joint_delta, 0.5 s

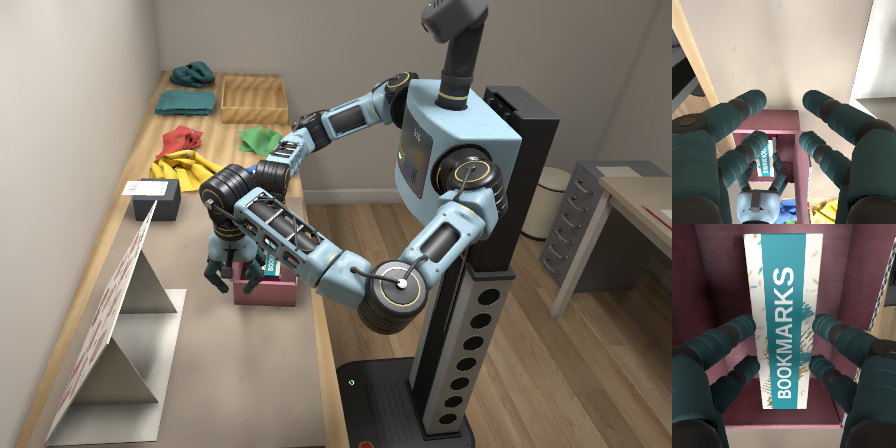R joints 56 22 -73 100 60 -98 -102, 419 -35 887, 0 0 -100, -99 13 0, 39, tips 19 -27 131, 19 28 131, -19 28 131, -19 -27 131. L joints 65 46 -52 94 82 -105 -145, 500 218 1027, -4 -17 -99, 99 -13 -1, 26, tips 18 21 132, 19 -21 131, -19 -21 131, -19 21 131. Torso joints 734. Base. Camera 482 958 1669, -18 -81 -57, -98 16 8

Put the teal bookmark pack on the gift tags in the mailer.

R478500481476474541482502t500498500i500502500m500502500r500498500 L500500500500500500500501t500500500i500500500m500500500r500500500 B500500500
